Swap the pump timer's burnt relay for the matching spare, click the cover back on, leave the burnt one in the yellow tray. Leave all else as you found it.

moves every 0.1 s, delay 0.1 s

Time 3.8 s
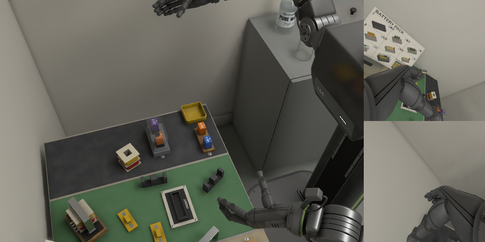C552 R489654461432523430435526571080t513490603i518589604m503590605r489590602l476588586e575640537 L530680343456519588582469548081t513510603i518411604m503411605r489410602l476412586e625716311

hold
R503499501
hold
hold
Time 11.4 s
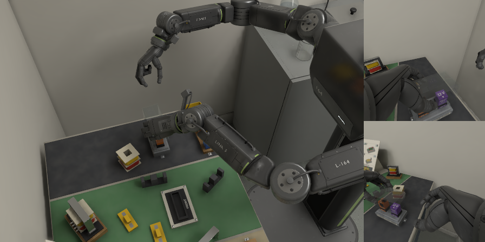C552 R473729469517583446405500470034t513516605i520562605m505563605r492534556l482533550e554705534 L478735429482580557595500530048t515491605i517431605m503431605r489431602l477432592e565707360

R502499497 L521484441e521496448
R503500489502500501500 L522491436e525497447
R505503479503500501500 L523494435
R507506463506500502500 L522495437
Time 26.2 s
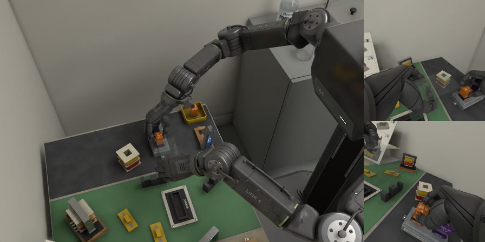C552 R480749427508593463405496470016t514526603i521555605m506555605r491536547l482535543e543720511 L491727389482580557595500530048t512491604i517431605m503431605r489430602l476431592e583704328

hold
R501497500
hold
hold
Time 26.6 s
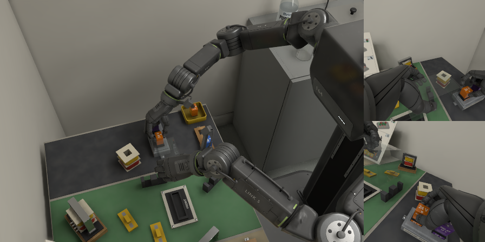C552 R480749427508593464405496470016t514526603i520555605m506555605r491536547l482535543e543720511 L491727389482580557595500530048t512491604i517431605m503431605r489430602l476431592e583704328

R501498500t502520493i498490497m499490496
R501499500t501507498i499497499m500497499
Rt500499500i500501500m500501500
Ri501501500m500501500
R501498500t500499500i500502500m500502500 Lt502460488i500522495l499504501
R501496500t500499500i500502500m500502500
R501489500t500494500i500505500m500505500r500499501l500500501
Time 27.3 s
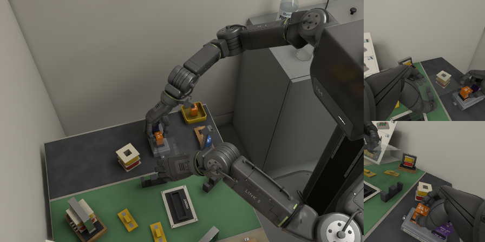C552 R479749427508593464405496470021t513523604i520557605m506557605r491536547l482535543e543720511 L491727389482580557595500530048t512491604i517431605m503431605r489430602l476431592e583704327

R501480501t500487500i500511500m500510500 L501499502l501502500
R501469507499500499500t499486500i500512500m500512500r500499505l501498504 L498500509
R500462517498500499500i500508500r500499504l501497504 L495500520
R498465533496500498500l500499504 L490501535e479500524
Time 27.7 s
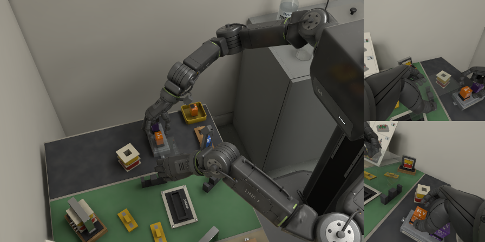C552 R479744427508593464405496470042t513512604i520567605m506566605r491535549l482534544e542718511 L491727390482580557595500530048t513491604i517431605m503431605r489431602l476431592e583704328

R496474549494500497500r500498503l500500503 L485501549e472499534
R495482560493499496500m499500500r500499503 L482501561e467498544
R494487566492500496500r500500502 L480501567
R494488567492500496500r500500501l500500501 L480502568500501500500
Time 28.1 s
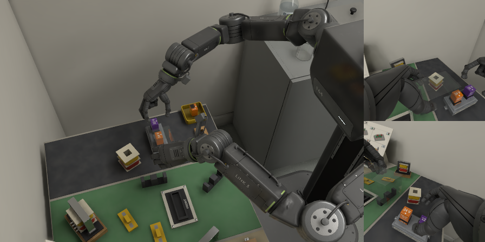C552 R478735439510591459405497470050t512508604i520570605m506571605r492533553l482533549e545712521 L487728402483580557596500530048t513491604i517431605m503431605r489431602l476431592e575704337

R494488566492500496500r500501501 L480503566
R495488563493500496500 L483510556
R495489558493500497500 L487519543500500501500
R497491548494500497500r500500501 L493529527
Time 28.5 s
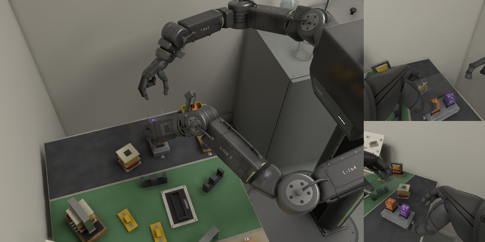C552 R476732460514586451405499470050t512507604i520570605m505570605r492534555l482533550e553706533 L480729423484580557596499529048t513491604i517431605m503431605r489431602l476431592e566704354

R498493535 L497536513e500514518
R499495521 L500538504
R500497510 L501535500
L502528499
